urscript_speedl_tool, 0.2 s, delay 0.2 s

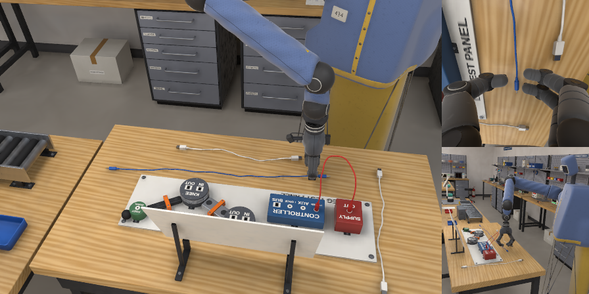R 263 989 935, 6 100 -2, 17 1 99, 26, tips 0 -25 159, 15 23 160, -15 24 160. Base. Camera 1028, -3 68 73, 100 5 0

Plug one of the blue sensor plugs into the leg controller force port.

speedl(in_tool([0.003, 0.002, 0.003, 0.00, 0.00, 0.00]), a=5)
rq_move(211)
set_thumb([0.000, 0.000, 0.000])
set_index([0.000, 0.000, 0.000])
set_middle([0.000, 0.000, 0.000])
set_base([0.000, 0.000, 0.00])
